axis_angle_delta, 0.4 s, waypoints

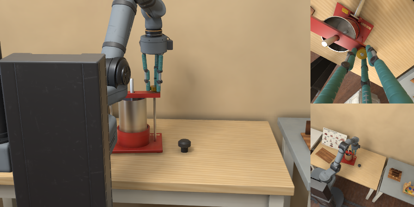R 571 -165 245, 0 0 -100, 98 -21 0, 32. Base. Camera -1083 -338 723, 95 10 -31, 10 -100 -1

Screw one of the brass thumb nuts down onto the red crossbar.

position: 0.0 0.0 0.0; rotation: 0.00 0.00 -1.00 49.6; gripper: 2.4
base: 0.0 0.0 0.0
